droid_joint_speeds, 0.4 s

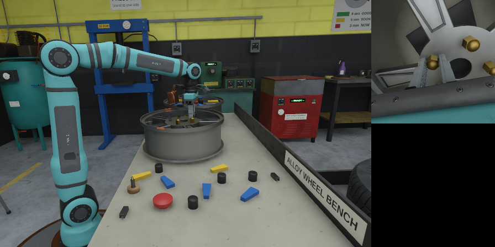R joints 29 -2 104 0 77 -133, 565 -278 156, 0 0 -100, -97 -25 0, 25. Base. Camera -382 -809 435, 82 49 -28, 51 -86 -3

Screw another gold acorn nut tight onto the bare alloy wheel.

[0.00, 0.00, 0.00, 0.00, 0.00, 0.71, 1.00, 0.000, 0.000, 0.000]
